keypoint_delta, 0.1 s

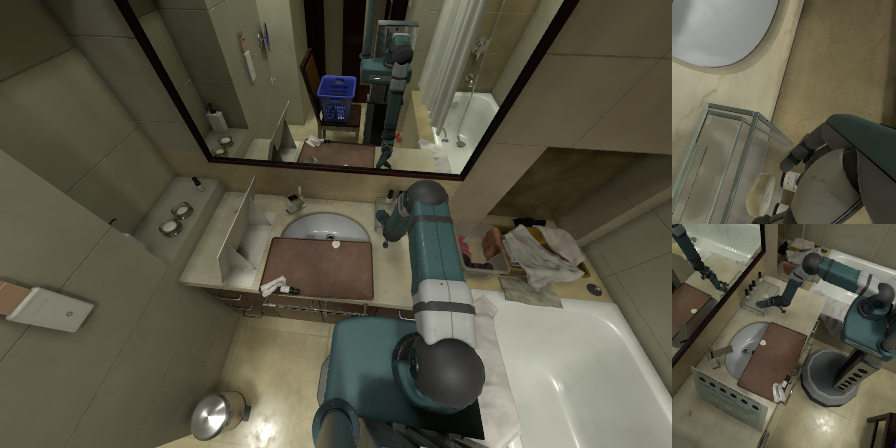R 263 890 665, 58 64 50, -65 0 76, 34, tips 14 13 125, 15 81 126, 6 43 74. Base. Head 8 55. Camera 1755, 0 82 57, 100 0 0

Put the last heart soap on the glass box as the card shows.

R473491481494500512496500502t500500500i500499500m500500499 B500500500 E500500
